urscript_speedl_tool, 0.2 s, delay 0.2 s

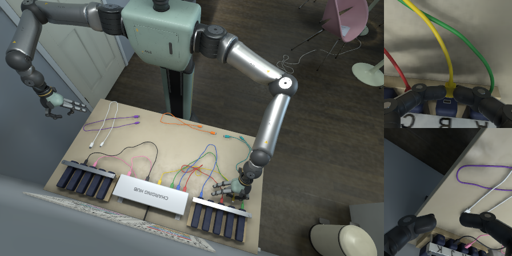R -634 827 487, 10 97 -22, 90 0 43, 26, tips 0 -23 129, 23 101 130, 0 21 130, -23 103 129. L 246 924 97, -16 91 -37, 96 5 -28, 7, tips 0 15 129, 23 -101 130, 0 -9 130, -23 -103 128. Base. Camera 966, 4 89 46, 100 -5 0

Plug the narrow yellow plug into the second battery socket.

speedl(in_tool([0.000, 0.000, 0.000, 0.00, 0.00, 0.00]), a=5) # right
rq_move(204) # right
set_thumb([0.000, 0.000, 0.000]) # right
set_index([0.000, 0.000, 0.000]) # right
set_middle([0.000, 0.000, 0.000]) # right
set_ring([0.000, 0.000, 0.000]) # right
speedl(in_tool([-0.028, -0.011, 0.023, 0.03, 0.12, -0.07]), a=5) # left
rq_move(255) # left
set_thumb([0.000, 0.000, 0.000]) # left
set_index([0.000, 0.000, 0.000]) # left
set_middle([0.000, 0.000, 0.000]) # left
set_ring([0.000, 0.000, 0.000]) # left
set_base([0.000, 0.000, 0.00])
